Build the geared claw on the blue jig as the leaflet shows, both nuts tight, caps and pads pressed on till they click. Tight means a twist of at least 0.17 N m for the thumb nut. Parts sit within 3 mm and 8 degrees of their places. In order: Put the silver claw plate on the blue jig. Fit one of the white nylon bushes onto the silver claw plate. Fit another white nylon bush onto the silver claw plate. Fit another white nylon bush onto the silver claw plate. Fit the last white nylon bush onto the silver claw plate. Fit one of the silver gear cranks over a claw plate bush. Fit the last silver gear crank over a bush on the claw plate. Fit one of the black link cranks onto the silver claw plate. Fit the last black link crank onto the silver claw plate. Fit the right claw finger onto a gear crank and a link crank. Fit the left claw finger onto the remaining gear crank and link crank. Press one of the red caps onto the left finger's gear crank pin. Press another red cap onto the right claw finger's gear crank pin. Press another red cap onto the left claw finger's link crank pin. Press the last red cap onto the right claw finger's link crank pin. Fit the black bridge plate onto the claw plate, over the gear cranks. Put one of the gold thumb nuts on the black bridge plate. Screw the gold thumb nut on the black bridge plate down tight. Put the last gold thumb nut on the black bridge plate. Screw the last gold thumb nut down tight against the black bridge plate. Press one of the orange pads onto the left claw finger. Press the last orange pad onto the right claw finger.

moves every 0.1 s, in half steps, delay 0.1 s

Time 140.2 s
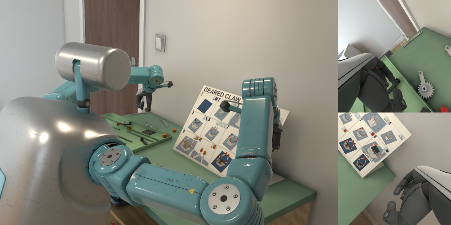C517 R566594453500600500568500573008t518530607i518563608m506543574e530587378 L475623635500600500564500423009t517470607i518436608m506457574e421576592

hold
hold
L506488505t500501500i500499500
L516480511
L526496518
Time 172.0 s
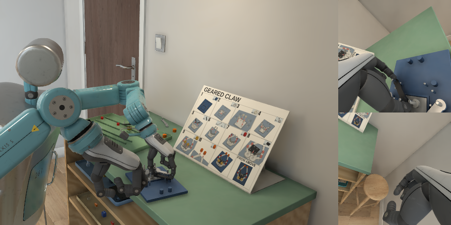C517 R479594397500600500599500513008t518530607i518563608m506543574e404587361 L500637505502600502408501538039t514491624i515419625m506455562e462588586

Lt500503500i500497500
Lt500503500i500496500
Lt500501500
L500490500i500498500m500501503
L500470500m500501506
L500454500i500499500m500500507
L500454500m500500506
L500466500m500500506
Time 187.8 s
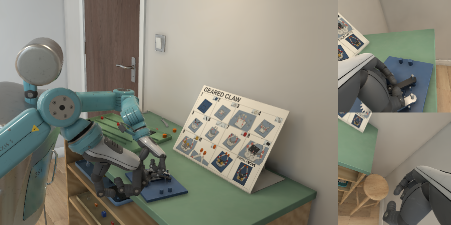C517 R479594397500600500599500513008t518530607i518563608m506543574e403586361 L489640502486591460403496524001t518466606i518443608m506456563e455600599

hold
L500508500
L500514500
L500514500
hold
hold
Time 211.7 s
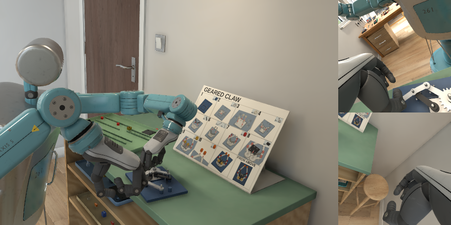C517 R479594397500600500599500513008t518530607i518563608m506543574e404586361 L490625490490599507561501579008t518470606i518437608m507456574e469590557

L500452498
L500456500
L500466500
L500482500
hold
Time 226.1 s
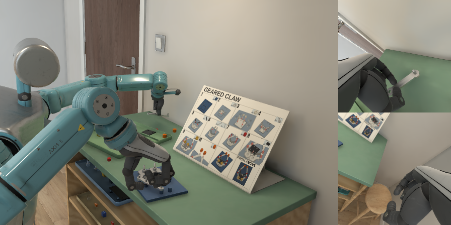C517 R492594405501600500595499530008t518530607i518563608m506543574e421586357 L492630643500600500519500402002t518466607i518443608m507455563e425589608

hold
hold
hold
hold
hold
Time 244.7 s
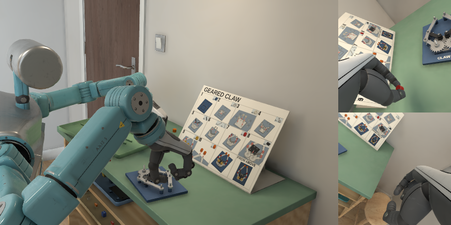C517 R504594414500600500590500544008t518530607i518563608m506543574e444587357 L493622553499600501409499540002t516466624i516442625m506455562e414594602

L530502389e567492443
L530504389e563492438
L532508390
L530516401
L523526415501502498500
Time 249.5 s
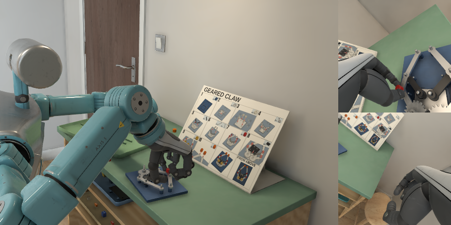C517 R504594414500600500590500544008t518530607i518563608m506543574e443586357 L505635511500600500409500542001t515465624i517442626m507455562e437598578

Lt501501500i501498500
Lt501502500i500498500
Lt501505500i500494500m500501502
Lt500505500i498495499m500501507
Lt500503500m500501508
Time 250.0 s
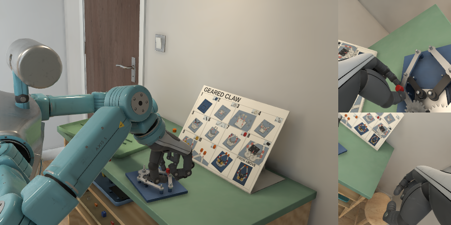C517 R504594414500600500590500544008t518530607i518563608m506543574e444586357 L505635512500600500409500542008t515470624i517437626m507456564e437598578

Lm500501507
L500494500i499500500m500500502
L500476500m500500502e500480500
L495460504500502500500m500500502
L477456514500512500500
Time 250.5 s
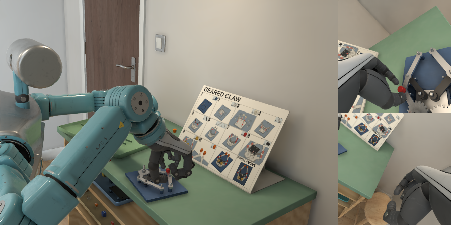C517 R504594414500600500590500544008t518530607i518563608m506543574e443586357 L505632512500600500409500542011t515472624i515435625m507457571e438596578

L454464528500524500500t500499500m500500502
L437476540500532500500
L427488548500536500500
L423496551499536502500
L421498550499538502500
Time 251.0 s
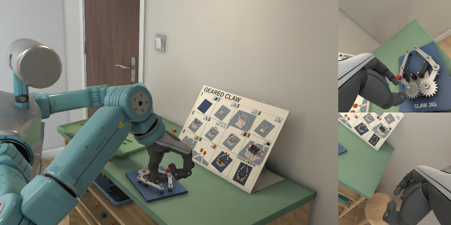C517 R504594414500600500590500544008t518530607i518563608m506543574e443586357 L490625521501600500422501563010t515471624i515435625m507457574e429594589

L421500550501538503500
L421500550502538501500
L421502550500538500500e432506547
L421504550499538502500
L421506550501538503500
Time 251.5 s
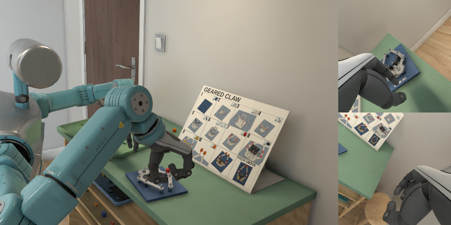C517 R504594414500600500590500544008t518530607i518563608m506543574e443586357 L472625532501600500444501583010t515471624i515435625m507457574e413598603

L424510549501536503500
L432516544501534503500
L443522537499530502500
L463530524499522502500
L481530512501512503500
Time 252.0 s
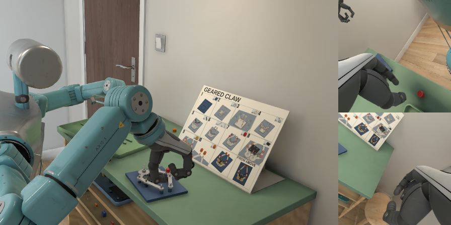C517 R504594414500600500590500544008t518530607i518563608m506543574e444586357 L453629544501600499474501597010t515471624i515435625m507457574e396601610

L493520503502506501500
hold
hold
L500502500
L491514499
L483526497501500503500
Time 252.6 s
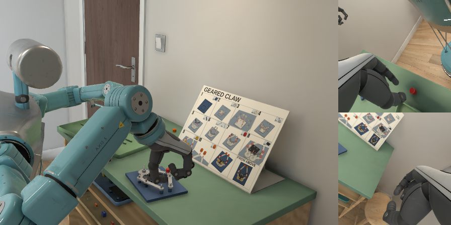C517 R504594414500600500590500544008t518530607i518563608m506543574e444586357 L451632545501600500478500598010t515471624i515435625m507457574e394602611

L485536498
L492540497
L496536500
L498528499
L500514500
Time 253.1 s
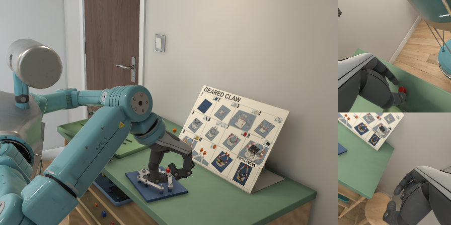C517 R504594414500600500590500544008t518530607i518563608m506543574e444586357 L448641545499600500478500598010t515471624i515435625m507457574e391605612

hold
L500502500
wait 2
Lt500496500i500504500
L500500500
Lt500496500i500504500
Lt500496500i501505500
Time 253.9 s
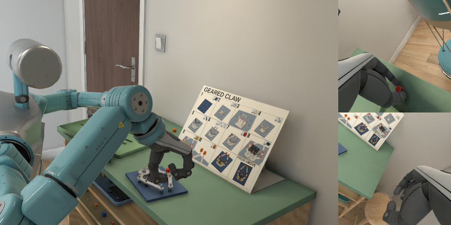C517 R504594414500600500590500544008t518530607i518563608m506543574e444586357 L448642545499600500478500598006t515468624i515437625m507457574e391606612

Li501505500
Lt500496500i501505500
Lt500497499i500504499
Lt500493498i501508497m500500498
Lt501489496i502512495m500500497
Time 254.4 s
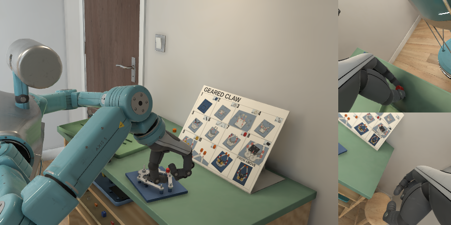C517 R504594414500600500590500544008t518530607i518563608m506543574e444586357 L448642545499600500478500598002t516466625i516440626m507457574e391606611

Lt500493497i501507497m500500497
Lt500496499i500503499m500500497
L500498500m500500497
L500486500t501496499m500500497
L500468500m500500497
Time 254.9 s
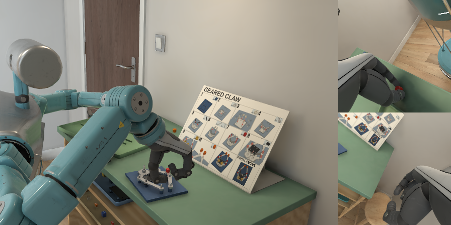C517 R504594414500600500590500544008t518530607i518563608m506543574e444586357 L448642545499600500478500598002t515466624i516441625m507456569e391606612

L500450500e506476502
L500438500
L500440500
L502450501
L502470501
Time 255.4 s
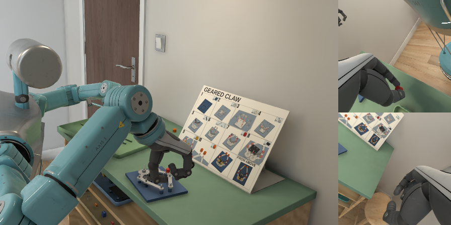C517 R504594414500600500590500544008t518530607i518563608m506543574e444586357 L448631545500600500478500598002t516466624i516441625m507456567e393601612

hold
hold
L500500500
hold
L505494492500502500500
L516486479500506500500
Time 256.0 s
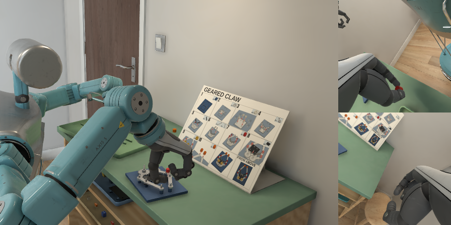C517 R504594414500600500590500544008t518530607i518563608m506543574e444586357 L448626545499600500478500598002t516466624i516441625m507456567e394600611

L530484460500510500500
L542488441500514500500
L552492426498516499500e589494457
L559494419498518499500t501494499i501505499m500499499
L562496414501520498500t501493498i501507498
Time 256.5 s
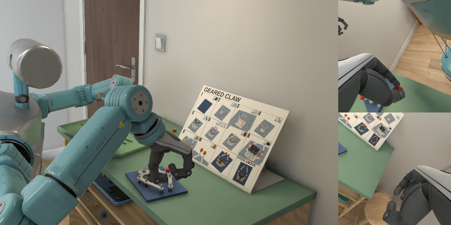C517 R504594414500600500590500544008t518530607i518563608m506543574e444586357 L457623533499600500488500599002t516466624i516441625m507456567e410599604

L562500414501522498500t501492498i501508498m500499498
L562504414499520497500t501491497i502509497m500500498
L562508414498520499500t501490497i502510497m500500498
L557514418498520499500t501489496i502511496e562496416
L549524429499518497500m500500499
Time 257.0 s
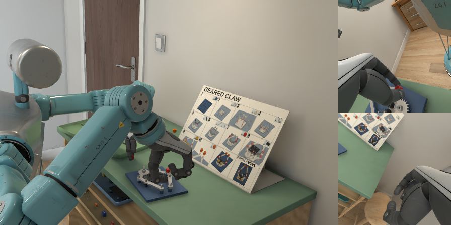C517 R504594414500600500590500544008t518530607i518563608m506543574e444586357 L474624508499600500509500600001t516465624i516442625m507455564e434598584

L534532453499512497500
L517538477499506497500
L506532494
L500518500t501493498i501507498m500500499
L500504500500500500500t501496499i500504499m499500500
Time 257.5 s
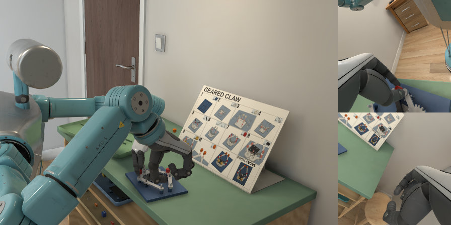C517 R504594414500600500590500544008t518530607i518563608m506543574e444586357 L481631499500600500517500599001t516464624i516442625m507455563e441601572

Lm499500501
Lm500500502
Lm500500502
L500502500
L500506500
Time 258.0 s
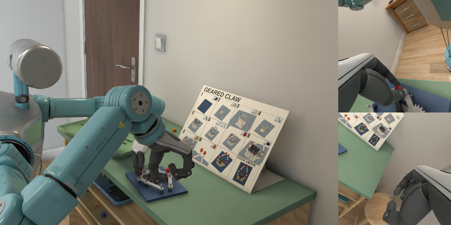C517 R504594414500600500590500544008t518530607i518563608m506543574e444586357 L481632499500600500517500599002t516465624i516441626m506455565e441601572

L500510500
L500510500
L500508500
Lt500495499m500500501
Lt500496499
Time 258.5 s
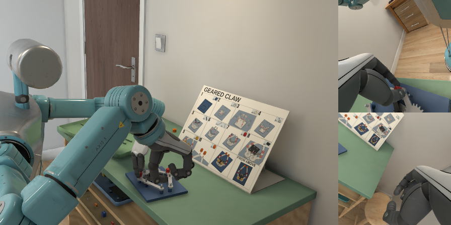C517 R504594414500600500590500544008t518530607i518563608m506543574e444586357 L481634499500600500517500599001t516464624i516442625m506455565e440602572

hold
hold
hold
hold
L500504500t500494499i501506498
L500508500t500491497i501510496m500500499
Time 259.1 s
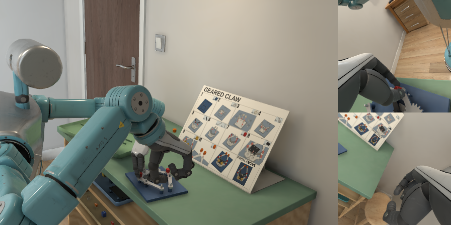C517 R504594414500600500590500544008t518530607i518563608m506543574e444586357 L481634499500600500517500599001t516464624i516442625m506455566e440602572

L500510500t500490497m500500498
L500508500
L502508501t500490497m500500498
L502510501t501487496i502511496
Lt501485495i503514495
